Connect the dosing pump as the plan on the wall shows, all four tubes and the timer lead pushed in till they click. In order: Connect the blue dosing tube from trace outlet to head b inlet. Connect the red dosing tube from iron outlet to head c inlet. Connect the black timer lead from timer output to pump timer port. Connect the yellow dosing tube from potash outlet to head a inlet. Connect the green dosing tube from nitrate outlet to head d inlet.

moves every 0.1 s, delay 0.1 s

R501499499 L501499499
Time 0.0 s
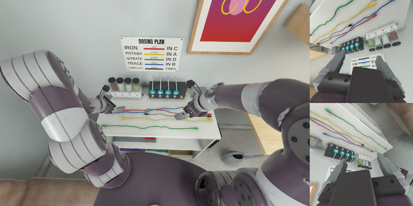C553 R532629334470590532429501430094e550532263 L444648362531573561424480562094e440544302

B504497504
B515491513
B528484524
R505502505 B538478533
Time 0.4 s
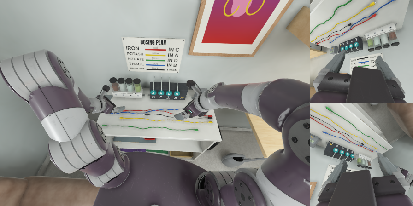C553 R533628335470590532429502430094e552532266 L445648363531573561424480562094e443544305

B544475538
B544475538
B539478533
B528484524
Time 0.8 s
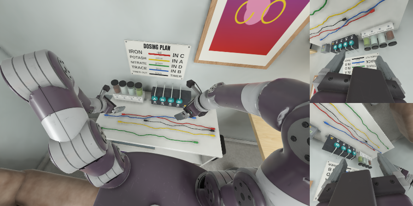C554 R531629334470590531429500430094e548532261 L444649361530573561425480562094e438544300

B515491513
hold
hold
hold
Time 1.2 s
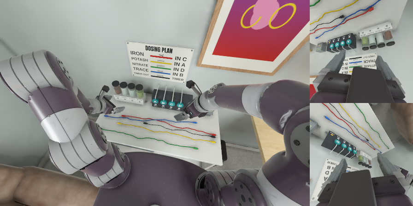C554 R531629333470590532429501430094e550532261 L444648361531573561424480562094e440544300

hold
hold
hold
hold
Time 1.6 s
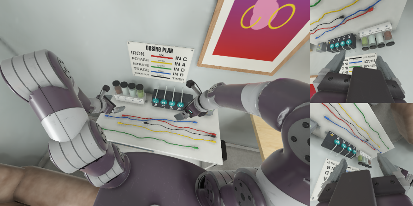C554 R532629334470590531429501430094e550532263 L444649362531573561424480562094e440544301

hold
L499499498
L500499499
R501501500 L501501500
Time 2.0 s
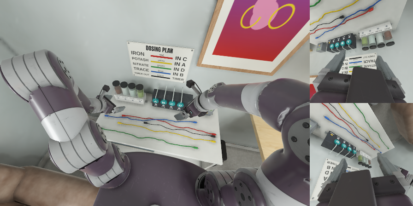C553 R532629335470590532429501430094e550532263 L444648362531573561424480562094e440544302

R501506500e500506500 L501506500e500506500
R501512499e500514499 L501512499e501513499
R500518499e500519499 L501517499e501518499
R500522499e500521502 L501521499e499522501
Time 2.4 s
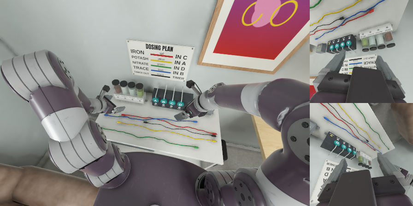C553 R532629334470590532429501430094e550531263 L444649362531573561424480562094e440543302

R501525499e500521504 L500525499e498524503
R501522500e500521502 L500523499e499522502
R501521500e500521500 L501521499e500521501
R501521499e500521500 L501520499e500521500
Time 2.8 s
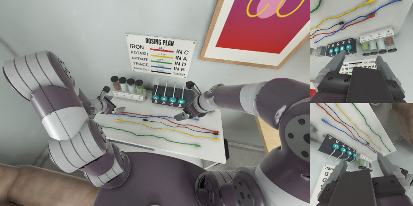C553 R532630335470590532429501430094e550532264 L444650362531573561424480562094e440545303

R500520498e500521499 L500519499e500520499
R500519498e500521499 L500519499e501520499
R501521499e500521500 L501521499e500521500
R501520500e500521500 L501520499e500521500
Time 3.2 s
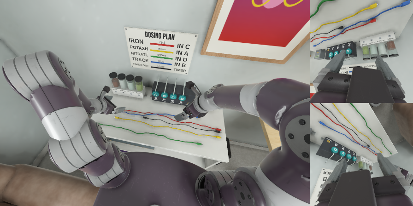C553 R532630334470590532429501430094e550531264 L444650362531573561424480562094e440544303

R500520500e500521500 L500519499e500520499
R500520499e500521500 L500520499e500521500
R501520499e500521499 L501520499e500521500
R501519499e500521499 L501519500e501520499
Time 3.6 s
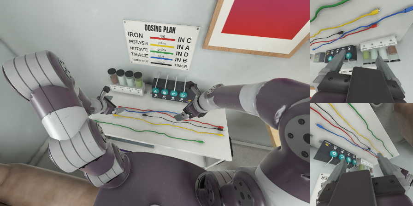C553 R532630335470590532429501430094e550532264 L444650362531573561424480562094e440545303

R501516499e500520497 L500516500e502518497
R500511499e500516496 L500510499e502513496
R500505499e500508498 L501504499e501506497
hold
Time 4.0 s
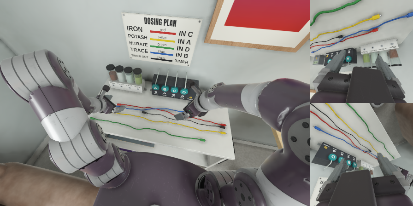C553 R532629334470590532429501430094e550532263 L444648362531573561424480562094e441544302

L500500499
hold
hold
R504502502498498498460 L498501501497503502460
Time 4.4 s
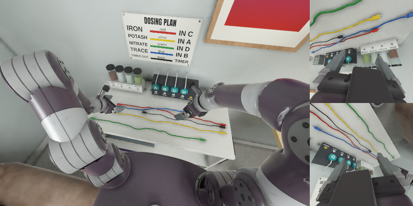C553 R532629334470590532429501430094e550532263 L444649362531573561424480562094e440544302

R509505504496495496460 L494502502494506504460
R514510509494493494460 L487504506491508505460
R519514514493493492471 L482506508489510507477
R522516516493492491500 L479508509489511509500
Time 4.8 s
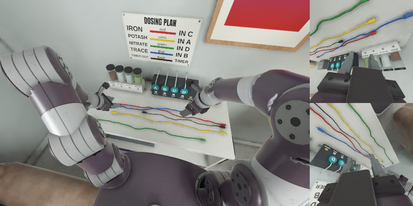C553 R536632338474594523435500424037e550533270 L440650364531581550432482572034e439543305

R524517516493492491500 L478508510489511509500
R524517515494492490500 L478508509490511510500
R523517515494491490500 L478507509491511511500
R523517515494491490500 L478507509491511511500
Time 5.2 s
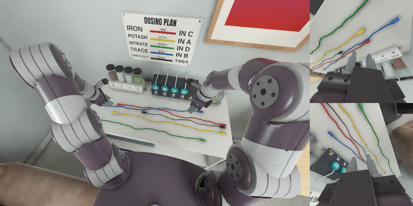C554 R548641346487599508447500415032e553539288 L429654369524593529450486586033e435547314

R524517516495492490500 L478508509491511511500
R524517516495492489500 L478507509492511512500
R523517515496492489500 L479507509493512513500
R523517516496491489500 L479507509493512513500
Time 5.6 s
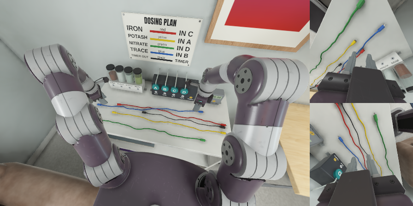C554 R558649353502600499458500409032e554546300 L419658374511598514468491594033e433552322

R523516516496491489500 L479507509494512513500
R523516516497492489500 L479507509495512513500
R523517516497492489500 L479507509495512514500
R523517516497491489500 L480507509495513514500
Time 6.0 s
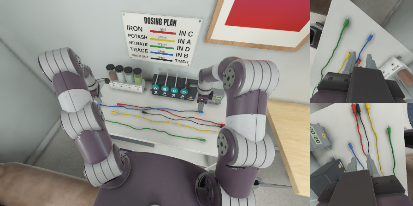C554 R568657360519598493470499405032e554555311 L409661379493600505487494599033e433558328

R522517516498491488500 L481507509496513514500
R520515514499491488500 L483506508498513514500
R517512512499491489500 L485505507498513514500
R512507508499493490500 L490503504499511512500
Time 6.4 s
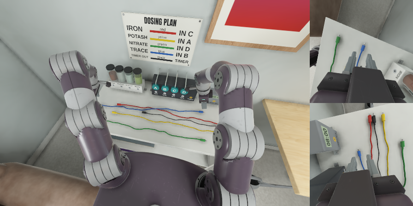C554 R576663366534594493482499402032e554562316 L401664383475597503505498600033e434562332

R507504505500494492500 L495501502500509510500
hold
R501500500 L501498499500501502500
hold
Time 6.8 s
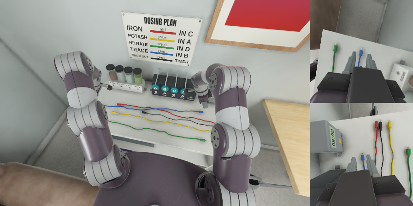C554 R578665368542590495488500401032e553566319 L399665384465593506515500599033e436564333

hold
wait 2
R501498498 L501498497
hold
R501499498
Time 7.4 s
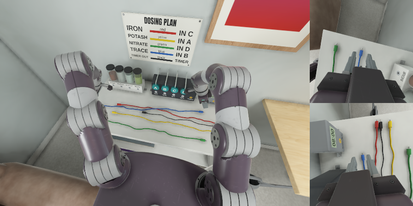C554 R578665368542590495488500401032e553566319 L399665384464593506515500599033e436563333

L501499498
hold
hold
R497516499 L504514500500501500500
R494533500500501499500 L507530501500502500500
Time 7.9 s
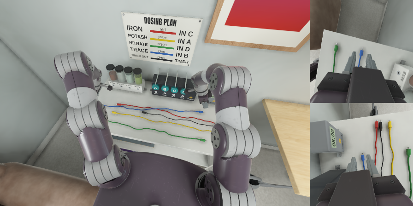C553 R578668369542590495488500401032e552568321 L400667384465593506516500599033e436565335

R494536501 L507532502
R494529501500501500500 L506525501500501500500
R496515499 L504513499500501500500
R499504498
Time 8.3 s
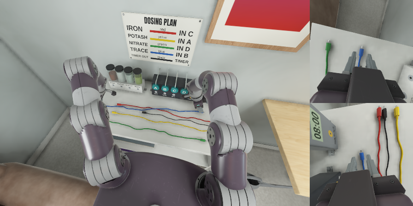C554 R575680368543590493486499401032e551576324 L402678384465593505517501598033e436572338

L501498498
hold
R502500500 L501501499
R504507499 L498508500
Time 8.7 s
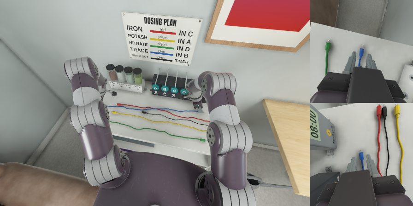C554 R575680369543590494486500401032e551577325 L402679385465593506518500598033e436572339

R505514498 L496514500
R504514499 L498514500
R501510499501500500496 L500510499501501500496
R500506499 L501506498
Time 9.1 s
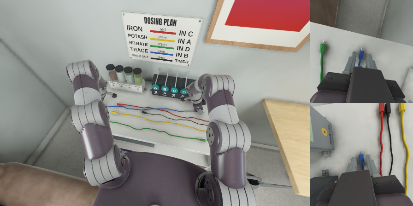C554 R577686369543590494486500401028e552581326 L401685385465593506518500598029e434577340

R501503499 L501503498
R501502499500500501500
hold
hold
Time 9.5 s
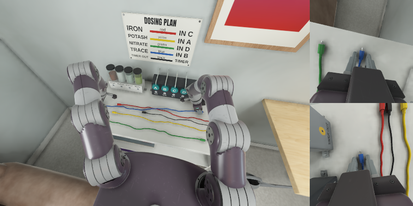C553 R577687369542590494486500401028e552582327 L401685386465593507518499598029e434577341

R501502499500500500472 L501501499499500500472
hold
hold
hold
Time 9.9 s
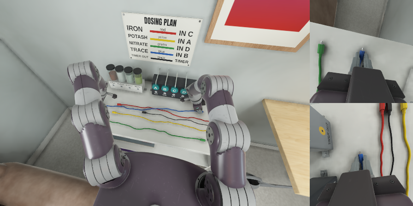C553 R577686369542590494486500401013e552582327 L401685386465593507519500598014e434578341

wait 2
R500491499500498500500 L501491498500502501500
R498480500500494500500 L503480499500506501500
R492470502500489500500 L510470502500512500500
R485467504500485500500 L517467503499516499500
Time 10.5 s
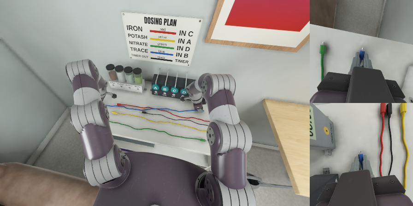C554 R575681369543590497493500400013e550575323 L402680385465593510525500597014e436571337

R478471507500483500500 L524471505499518500500
R472479510500483500500 L529478507500519500500
R470488511500483500500 L532488508500519499500
R469495511500482500500 L533495508500519499500
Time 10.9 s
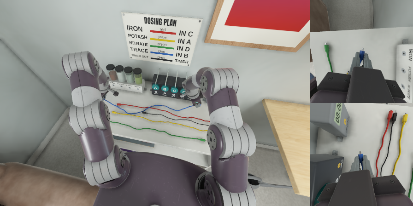C554 R565670374543590508519500402013e544568320 L413669389469593519551500586014e442563334

R469498511500482501500 L532497508500519500500
R470499510500482501500 L532498507500519500500
R470499509500482501500 L532499507500518499500
R469499509500483500500 L532499506500518499500
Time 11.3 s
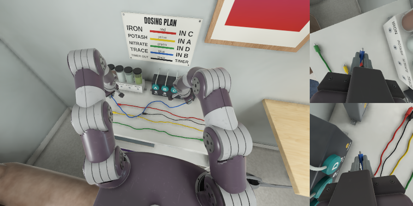C554 R551669378539590519545500411013e537568319 L427668392475593527574501567014e448561334

R469499510500483500500 L532499506500519499500
R469499511501482501500 L533500507500519499500
R469500510501482501500 L533500506500519500500
R469500509500482501500 L533499506501519500500
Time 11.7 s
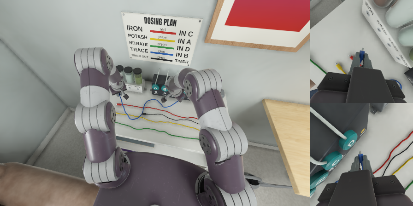C554 R538669383533590528565500424013e533569318 L439669395483593531588500547014e452560334

R469500509500482501500 L533500506501518499500
R469500510500482500500 L532501505500518499500
R470504509500483500500 L531504506500519499500
R472509508500483501500 L529509506500519500500
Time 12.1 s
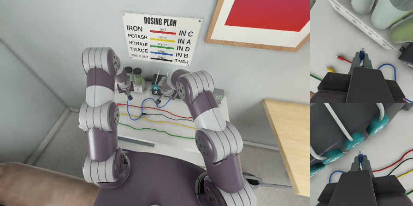C554 R524669388524590536583499445013e528571318 L454669398492593536598500520014e457561335

R478513507501482501500 L524514506500519500500
R485515505501482501500 L518516505500519499500
R493513502500485501500 L511513503500516499500
R498509501500489501500 L505509502501512499500
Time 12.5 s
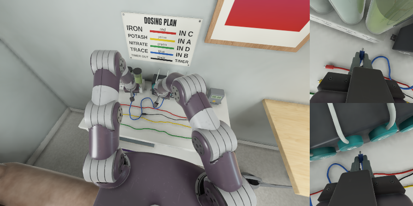C554 R513676391512590541596500472013e525576320 L464675401504593535599500487014e460567340

R500504499500494500500 L502503501501506500500
L501500499500502500500
hold
hold
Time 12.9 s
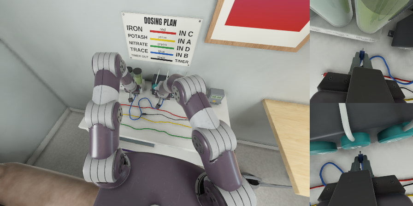C554 R513678391509590542598500480013e526577321 L465677402507593535598500479014e459568340

R501500501 L500498501
R502501504 L501498504
R503500507501500501500 L502499508
R503499509 L503499510
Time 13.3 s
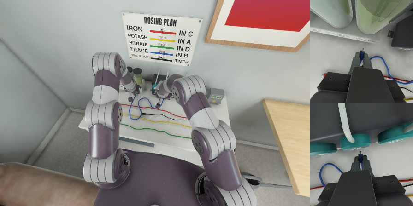C554 R513678393509590542598500479013e526578322 L465677404507593535598500479014e459569341

R503500507 L503498508
R502499504 L502499504
R501498503 L502498503
R501499503 L502498503
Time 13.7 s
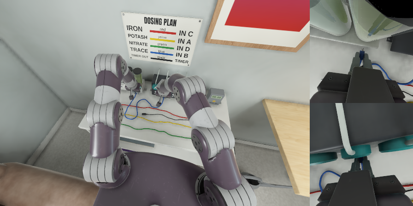C554 R514678396508590542598501479013e527580323 L466677407507593535598500479014e460571342

R502499505500500500500 L502499505
R503498508 L502499508
R503498511 L503498511
R504498514 L503498514
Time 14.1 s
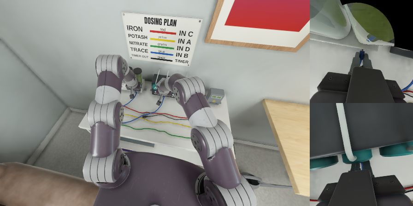C553 R514679398508591541598500479013e527581324 L467677409507594534598500479014e460572344

R504498516 L503498515
R504498517 L504498517503500500500
hold
hold
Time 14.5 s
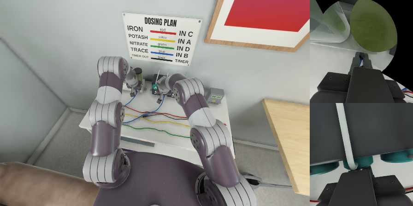C553 R515679402508591540598500479013e528584328 L468677413507594533598500479014e461575347

R502498506 L501498506
R501499500 L500499500
R500498498 L500498498
R501498497501500500515 L500498497501500500514
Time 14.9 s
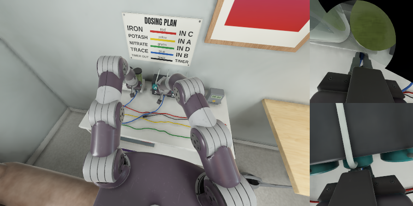C554 R515679399508591542598500480013e527582324 L467677410508593535598500479014e460573344

hold
hold
R500499498
R500498497500501500504 L500498497500500500504
